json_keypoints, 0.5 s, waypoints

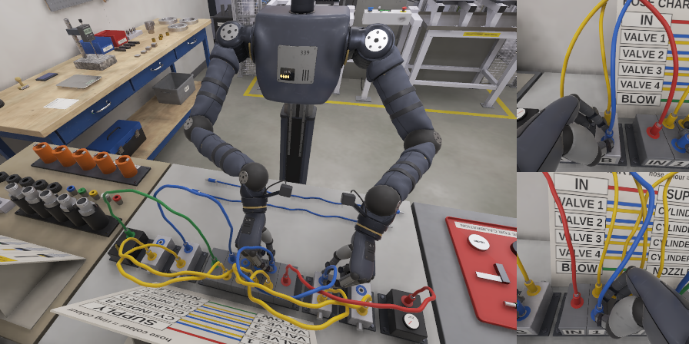R 664 30 78, 16 47 -87, 94 -33 -1, 1, tips 9 34 124, 17 56 126, 7 45 63, -10 43 56, -22 42 51. L 665 171 75, 19 -59 -79, -95 -31 1, 1, tips 16 -35 124, 20 -58 125, 7 -45 63, -10 -43 56, -22 -42 51. Base. Camera 940 94 674, -69 -20 -70, -24 97 -4
{"right": {"points": [645.1, -26.7, 182.4, 654.1, 33.1, 78.2, 674.1, 26.0, 78.1], "thumb": [9.4, 34.5, 123.7], "index": [16.7, 56.5, 125.5], "middle": [6.8, 44.9, 62.9], "ring": [-10.0, 42.6, 55.8], "little": [-21.9, 41.5, 50.8]}, "left": {"points": [642.0, 241.2, 169.6, 654.5, 167.3, 75.3, 674.7, 173.9, 75.2], "thumb": [15.5, -35.3, 123.7], "index": [19.7, -58.3, 125.5], "middle": [6.8, -44.9, 62.6], "ring": [-10.3, -42.8, 56.0], "little": [-22.1, -41.6, 50.6]}, "base": [0.0, 0.0, 0.000]}

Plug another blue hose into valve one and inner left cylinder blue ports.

{"right": {"points": [642.2, -29.3, 197.2, 651.7, 35.6, 95.7, 676.9, 26.5, 95.8], "thumb": [9.1, 31.4, 123.8], "index": [16.7, 60.4, 125.6], "middle": [6.8, 44.9, 63.0], "ring": [-10.5, 42.2, 56.3], "little": [-21.5, 41.5, 50.7]}, "left": {"points": [642.9, 236.4, 191.0, 653.7, 162.1, 96.6, 677.0, 169.7, 96.4], "thumb": [15.1, -33.2, 123.7], "index": [16.6, -60.1, 124.9], "middle": [6.8, -45.0, 63.5], "ring": [-10.6, -42.3, 55.7], "little": [-21.8, -41.6, 50.5]}, "base": [0.1, 0.0, 0.000]}
